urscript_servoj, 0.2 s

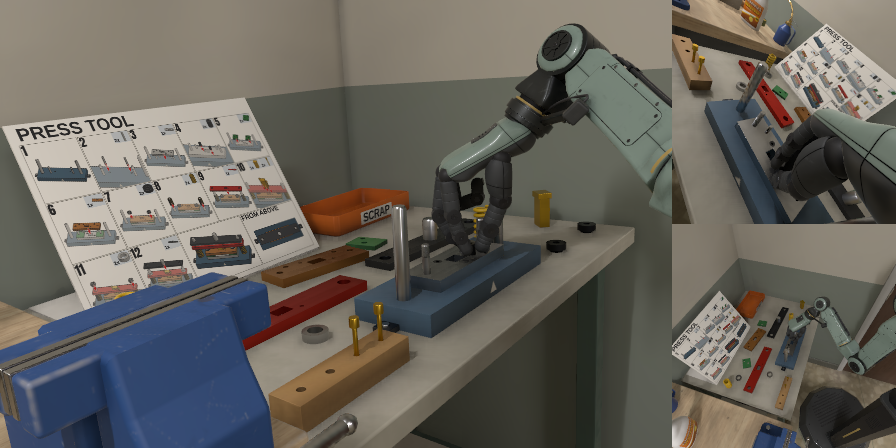R joints -11 -1 120 36 -100 -54, 426 200 64, 0 3 -100, 20 98 3, 3, tips 19 45 149, 31 66 151, 8 68 151, -13 51 71. Torso joints 688. Base. Camera -389 382 306, 97 0 -24, -2 -100 -8
servoj([-0.1976, -0.0127, 2.0965, 0.6315, -1.7497, -0.9459])
rq_move(249)
set_thumb([0.019, 0.045, 0.149])
set_index([0.031, 0.066, 0.151])
set_middle([0.008, 0.068, 0.151])
set_ring([-0.013, 0.051, 0.071])
set_torso([0.688])
set_base([0.000, 0.000, 0.0000])

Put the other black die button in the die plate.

rq_move(247)
set_thumb([0.019, 0.044, 0.149])
set_index([0.031, 0.067, 0.150])
set_middle([0.008, 0.069, 0.150])
set_ring([-0.013, 0.050, 0.071])
set_base([0.000, 0.000, -0.0002])
